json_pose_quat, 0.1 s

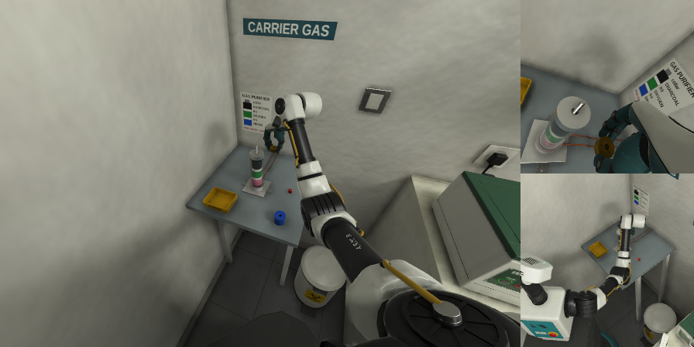R 625 -353 194, 0 1 -100, 96 29 0, 23, tips 15 27 124, 24 64 125, 6 67 125, -10 43 56, -22 42 51. Base. Head -25 40. Camera 84 -41 618, 67 -32 -67, -42 -91 1
{"arm": {"position": [0.625, -0.353, 0.194], "rotation": [0.001, -0.596, -0.803, -0.002], "gripper": 0.023, "thumb": [0.015, 0.027, 0.124], "index": [0.024, 0.064, 0.125], "middle": [0.006, 0.067, 0.125], "ring": [-0.010, 0.043, 0.056], "little": [-0.022, 0.042, 0.051]}, "base": [0.000, 0.000, 0.000], "head": [-0.433, 0.704]}

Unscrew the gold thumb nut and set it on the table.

{"arm": {"position": [0.624, -0.377, 0.141], "rotation": [0.002, -0.627, -0.779, 0.000], "gripper": 0.009, "thumb": [0.017, 0.047, 0.118], "index": [0.022, 0.055, 0.122], "middle": [0.006, 0.056, 0.122]}, "head": [-0.432, 0.704]}
